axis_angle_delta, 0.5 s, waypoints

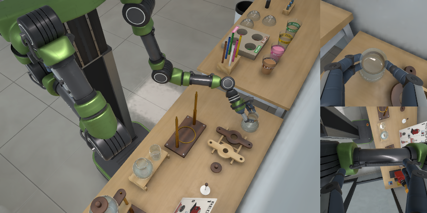R 243 -238 724, 0 0 -100, 100 0 0, 126, tips 0 -75 146, 12 74 147, -12 74 147. L 603 476 100, 60 38 -71, 54 -84 0, 45, tips 0 31 145, 12 -32 147, -12 -30 146. Base. Camera 854 -381 1286, -45 39 -80, 71 70 -6

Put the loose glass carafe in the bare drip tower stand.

right position: 0.0 0.0 0.0; rotation: 0.45 0.88 0.14 0.1
left position: 0.0 -0.2 1.1; rotation: 0.44 0.10 -0.89 0.8; gripper: 3.0; thumb: 0.0 -1.7 -0.4; index: 0.0 1.8 -0.4; middle: 0.0 1.5 -0.4
base: 0.0 0.0 0.0
